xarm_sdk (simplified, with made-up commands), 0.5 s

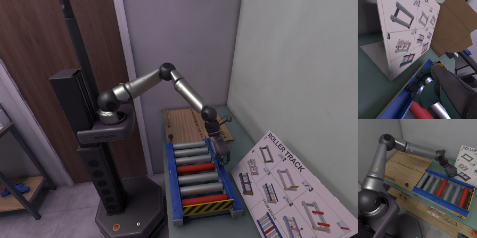R 591 -271 110, 0 2 -100, 26 -97 -1, 22, tips 13 27 124, 23 66 125, 5 62 123, -10 43 56, -22 42 51. Base. Camera 325 -833 745, 9 83 -55, 99 -13 -3
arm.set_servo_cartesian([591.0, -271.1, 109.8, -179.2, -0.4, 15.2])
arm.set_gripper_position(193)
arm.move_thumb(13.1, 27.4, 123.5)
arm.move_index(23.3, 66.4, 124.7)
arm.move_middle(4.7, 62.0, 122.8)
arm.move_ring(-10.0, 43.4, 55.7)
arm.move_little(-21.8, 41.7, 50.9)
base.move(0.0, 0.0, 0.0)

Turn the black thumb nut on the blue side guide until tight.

arm.set_servo_cartesian([595.6, -268.4, 108.2, -180.2, -0.2, -26.6])
arm.set_gripper_position(68)
arm.move_thumb(15.0, 35.1, 121.4)
arm.move_index(22.3, 62.4, 123.7)
arm.move_middle(5.0, 59.5, 122.0)
arm.move_ring(-10.4, 43.1, 55.7)
arm.move_little(-21.4, 41.7, 50.9)
base.move(0.1, -0.2, 0.0)
